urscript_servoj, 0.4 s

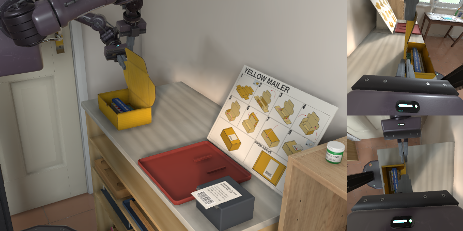R joints 107 4 -103 76 -67 22 77, 519 99 259, 1 26 -96, 100 -1 1, 0. L joints 75 58 -98 83 -33 52 39, 520 160 164, -2 -91 -42, -100 2 0, 3. Torso joints 814. Base. Camera -124 -1415 748, 44 79 -44, 87 -49 0
servoj([1.8608, 0.0733, -1.7905, 1.3184, -1.1726, 0.3893, 1.3400]) # right
rq_move(255) # right
servoj([1.3019, 1.0161, -1.7140, 1.4486, -0.5704, 0.9096, 0.6856]) # left
rq_move(249) # left
set_torso([0.814])
set_base([0.000, 0.000, 0.0000])

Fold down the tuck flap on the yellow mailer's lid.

servoj([1.7944, 0.1183, -1.7761, 1.4686, -1.1441, 0.2805, 1.4234]) # right
servoj([1.3023, 1.0092, -1.7145, 1.4353, -0.5727, 0.9154, 0.6906]) # left
rq_move(245) # left
set_base([0.000, 0.000, -0.0001])
